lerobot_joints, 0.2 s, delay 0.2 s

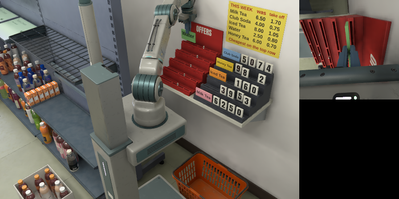R joints -36 54 -8 44 5 79 -65, 648 368 264, 6 0 -100, 99 8 6, 5. Torso joints 576. Base. Camera -550 -884 1016, 46 67 -58, 79 -61 -7
{"j1.pos": -35.7, "j2.pos": 54.4, "j3.pos": -8.4, "j4.pos": 43.8, "j5.pos": 5.4, "j6.pos": 79.2, "j7.pos": -64.7, "grip.pos": 4, "t1.pos": 576.1, "forward.pos": 0.0, "left.pos": 0.0, "turn_left.pos": 0.0}

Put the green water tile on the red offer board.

{"j1.pos": -35.1, "j2.pos": 56.0, "j3.pos": -8.5, "j4.pos": 41.9, "j5.pos": 5.2, "j6.pos": 79.1, "j7.pos": -65.1, "grip.pos": 0, "t1.pos": 576.1, "forward.pos": 0.1, "left.pos": 0.0, "turn_left.pos": 0.0}
